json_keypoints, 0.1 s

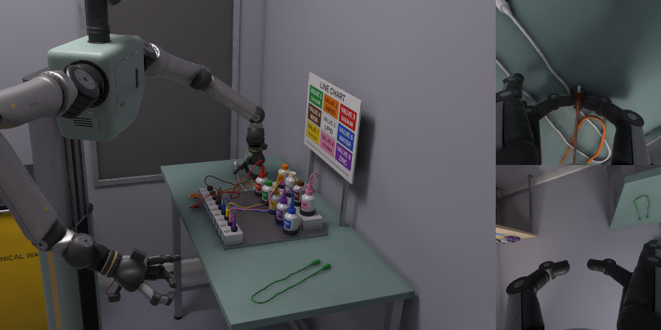R 422 -504 228, 86 20 -47, -23 97 -1, 24, tips 0 -22 129, 23 99 132, 0 20 131, -23 102 129. L 429 664 10, -2 24 -97, 90 -42 -12, 7, tips 0 13 128, 23 -86 141, 0 -12 130, -23 -90 140. Base. Camera 743 -1524 993, -14 91 -39, 99 17 3
{"right": {"points": [319.4, -528.3, 284.6, 427.5, -525.4, 228.2, 417.3, -482.7, 227.8], "thumb": [0.0, -21.6, 128.7], "index": [23.0, 99.2, 132.2], "middle": [0.0, 20.0, 130.9], "ring": [-23.0, 102.4, 129.3]}, "left": {"points": [432.4, 636.0, 126.6, 441.5, 658.9, 8.4, 417.4, 670.1, 11.8], "thumb": [0.0, 13.0, 128.1], "index": [23.0, -86.3, 141.1], "middle": [0.0, -11.5, 130.3], "ring": [-23.0, -89.6, 139.5]}, "base": [0.0, 0.0, 0.000]}

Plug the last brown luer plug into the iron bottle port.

{"right": {"points": [319.2, -528.5, 284.5, 427.3, -525.5, 228.1, 417.1, -482.9, 227.8], "thumb": [0.0, -21.4, 128.7], "index": [23.0, 103.3, 128.2], "middle": [0.0, 20.1, 130.8], "ring": [-23.0, 101.5, 129.6]}, "left": {"points": [432.3, 636.2, 147.8, 438.4, 660.5, 30.0, 420.4, 668.8, 32.5], "thumb": [0.0, 5.9, 124.0], "index": [23.0, -80.3, 144.1], "middle": [0.0, 1.4, 123.1], "ring": [-23.0, -86.6, 141.5]}, "base": [0.1, 0.0, 0.000]}
